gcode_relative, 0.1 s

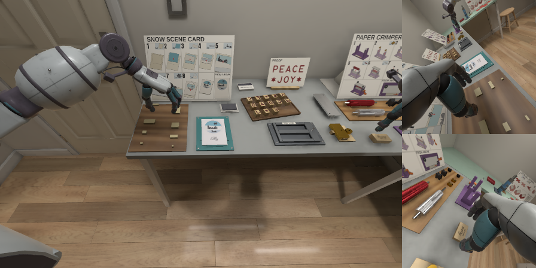R 834 -577 82, 1 -1 -100, 27 -96 1, 74, tips 22 11 153, 29 105 155, 6 105 155. L 651 314 113, -1 0 -100, -31 95 0, 66, tips 22 -15 153, 34 -101 155, 9 -101 154. Base. Head 17 51. Camera 212 22 559, 61 18 -77, 29 -96 0

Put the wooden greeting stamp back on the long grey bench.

T1 G91 G1 X-6.7 Y4.3 Z13.1 A0.0 B0.0 C0.0 S73.7
T2 G91 G1 X0.0 Y0.0 Z0.0 A0.0 B0.0 C0.0 S65.7
